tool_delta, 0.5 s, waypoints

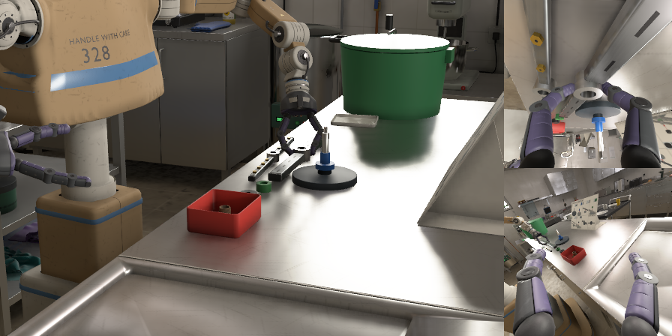R -287 362 1280, 89 14 44, 37 34 -86, 126, tips 0 -74 146, 0 74 147. L 122 562 2022, 5 87 -50, 100 0 10, 37, tips 0 27 146, 0 -27 146. Base. Camera 585, 0 29 96, 100 0 0

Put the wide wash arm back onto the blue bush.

R500499500 L445504454499500498484t500471487i500542479 B500500500
